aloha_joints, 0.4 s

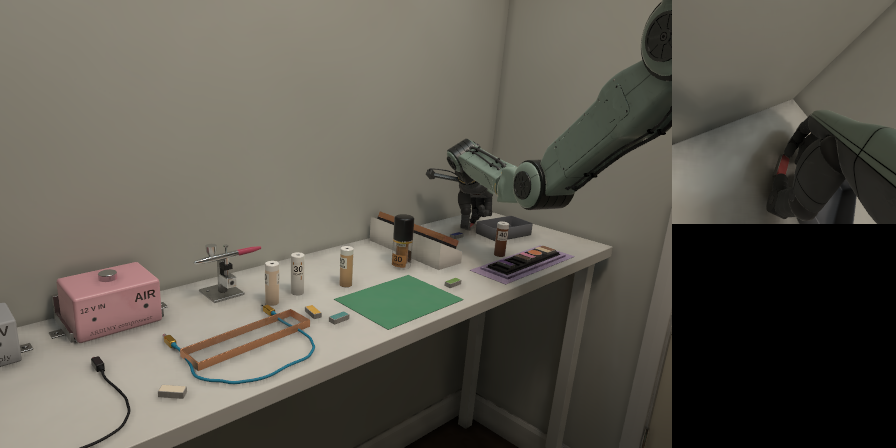R joints 39 41 55 -32 -73 49, 583 -530 786, -8 -3 -100, 6 -100 2, 19, tips 22 29 129, 23 80 131, 7 53 89, -13 49 80. Torso joints 587. Base. Camera 14 966 1280, 55 -78 -31, -81 -58 3
[0.682, 0.714, 0.951, -0.552, -1.270, 0.857, 0.16, 0.022, 0.029, 0.129, 0.023, 0.080, 0.131, 0.007, 0.053, 0.089, -0.013, 0.049, 0.080, 0.587, 0.000, 0.000, 0.000]

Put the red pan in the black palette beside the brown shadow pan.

[0.682, 0.713, 0.968, -0.550, -1.284, 0.848, 0.03, 0.022, 0.035, 0.127, 0.024, 0.074, 0.128, 0.008, 0.053, 0.083, -0.013, 0.049, 0.074, 0.587, 0.000, 0.000, 0.000]
